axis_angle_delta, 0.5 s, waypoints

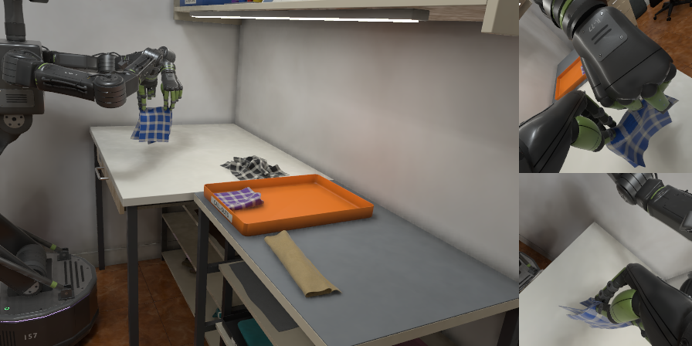R 452 -83 999, 0 1 -100, -1 100 1, 0, tips 14 34 125, 24 47 125, 8 50 125, -10 43 56, -22 42 51. L 551 -80 996, 0 -1 -100, -2 100 -1, 0, tips 17 -35 125, 25 -48 125, 3 -47 125, -10 -43 56, -22 -42 51. Base. Camera 141 -1862 1318, 41 86 -30, 91 -41 7

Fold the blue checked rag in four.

right position: -0.1 0.3 0.0; rotation: -0.55 -0.83 0.00 0.5; gripper: 0.1; thumb: 0.3 2.7 -1.0; index: -0.4 -0.9 -0.4; middle: -0.3 -0.9 -0.5; ring: -0.1 0.0 0.0; little: 0.1 -0.1 0.0
left position: 0.1 0.2 0.0; rotation: -0.93 0.03 0.35 0.3; thumb: 0.1 -2.2 -0.8; index: -0.5 1.0 -0.4; middle: 0.2 0.8 -0.5; ring: 0.0 0.0 0.0; little: 0.0 0.0 0.0
base: 0.0 -1.3 0.1
